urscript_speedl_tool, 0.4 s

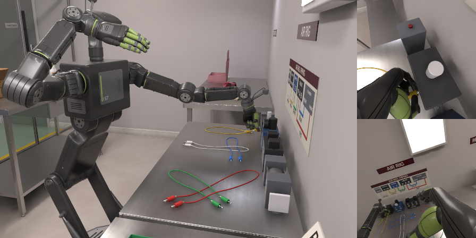R -157 38 1093, 56 56 62, 78 -11 -61, 96, tips 15 -12 123, 21 106 124, 4 106 125, -13 107 122, -28 104 102. L 415 481 1420, 27 81 -53, -19 -49 -85, 0, tips 12 -37 104, 19 -58 107, 6 -46 62, -10 -44 56, -22 -42 51. Base. Camera 520, 0 28 96, 100 0 0

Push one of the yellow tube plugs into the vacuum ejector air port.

speedl(in_tool([-0.001, 0.007, 0.003, 0.00, 0.00, 0.00]), a=5) # right
rq_move(0) # right
set_thumb([0.000, 0.000, 0.000]) # right
set_index([0.000, 0.000, 0.000]) # right
set_middle([0.000, 0.000, 0.000]) # right
set_ring([0.000, 0.000, 0.000]) # right
set_little([0.000, 0.000, 0.000]) # right
speedl(in_tool([-0.017, -0.010, -0.002, 0.00, 0.00, 0.00]), a=5) # left
rq_move(255) # left
set_thumb([0.000, 0.000, 0.000]) # left
set_index([0.000, 0.000, 0.000]) # left
set_middle([0.000, 0.000, 0.000]) # left
set_ring([0.000, 0.000, 0.000]) # left
set_little([0.000, 0.000, 0.000]) # left
set_base([0.001, 0.000, -0.001])
